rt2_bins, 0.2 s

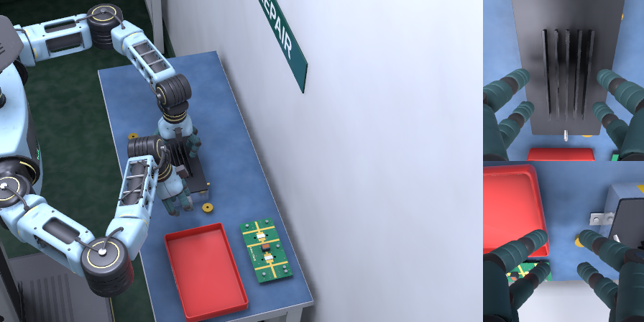R 438 -180 906, 32 0 -95, 2 100 0, 28, tips 19 -22 132, 19 22 131, -19 22 131, -19 -22 131. L 462 -7 895, -1 1 -100, 100 1 -1, 61, tips 19 39 131, 19 -39 131, -19 -38 131, -19 39 131. Base. Camera 253 -1244 2349, 19 61 -77, 96 -26 3

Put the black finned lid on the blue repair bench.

0 128 128 126 128 128 129 191 128 128 128 128 128 128 128 128 128 128 128 128 128 128 126 128 128 128 114 128 128 128 128 128 128 128 128 128 128 128 128 128 128 128
